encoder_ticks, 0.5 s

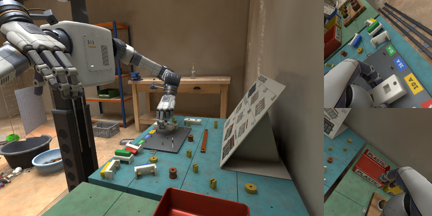R joints -7 59 43 131 70 -100 18, 385 -431 1090, 0 0 -100, 100 0 0, 96, tips 15 -12 123, 21 106 124, 4 106 125, -13 107 122, -28 104 102. L joints 52 40 -74 109 76 -56 -28, 427 42 854, 0 0 -100, -3 100 0, 31, tips 15 -23 124, 24 -69 125, 6 -69 125, -10 -42 56, -22 -42 51. Torso joints 724. Base. Camera 734 -684 1138, -38 89 -25, 92 38 -5
1969,2720,2535,3540,2843,909,2250,96,15,-12,123,21,106,124,4,106,125,-13,107,122,-28,104,102,2639,2504,1203,3290,2918,1407,1725,31,15,-23,124,24,-69,125,6,-69,125,-10,-42,56,-22,-42,51,724,0,0,2048

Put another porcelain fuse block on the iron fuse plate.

1968,2719,2536,3540,2843,909,2249,96,15,-12,123,21,106,124,4,106,125,-13,107,122,-28,104,102,2633,2500,1199,3287,2904,1415,1725,16,16,-40,120,23,-60,123,6,-61,123,-10,-42,57,-22,-42,51,724,0,0,2048
